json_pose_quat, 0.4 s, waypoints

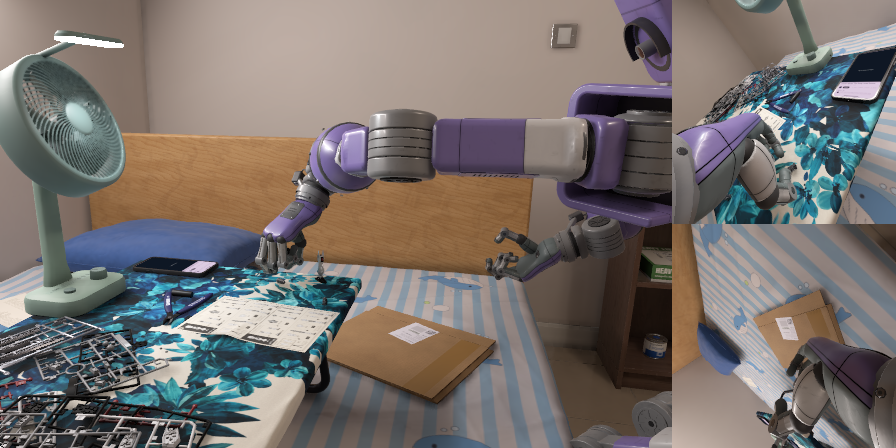R 483 52 246, 63 73 25, 29 7 -95, 23, tips 17 21 107, 17 73 108, 6 43 74, -10 40 66. L 579 492 241, 3 1 -100, 27 -96 0, 9, tips 17 -29 106, 18 -63 107, 6 -43 74, -10 -41 66. Camera -267 903 563, 82 -51 -24, -53 -85 1
{"right": {"position": [0.483, 0.052, 0.246], "rotation": [0.714, -0.590, 0.163, -0.340], "gripper": 0.023, "thumb": [0.017, 0.021, 0.107], "index": [0.017, 0.073, 0.108], "middle": [0.006, 0.043, 0.074], "ring": [-0.010, 0.040, 0.066]}, "left": {"position": [0.579, 0.492, 0.241], "rotation": [0.002, -0.990, -0.137, -0.015], "gripper": 0.009, "thumb": [0.017, -0.029, 0.106], "index": [0.018, -0.063, 0.107], "middle": [0.006, -0.043, 0.074], "ring": [-0.010, -0.041, 0.066]}}

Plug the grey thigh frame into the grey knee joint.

{"right": {"ring": [-0.010, 0.040, 0.065]}, "left": {"position": [0.578, 0.492, 0.237], "rotation": [0.001, -0.991, -0.136, -0.015], "gripper": 0.007, "thumb": [0.017, -0.030, 0.106], "index": [0.018, -0.063, 0.108], "ring": [-0.010, -0.041, 0.067]}}
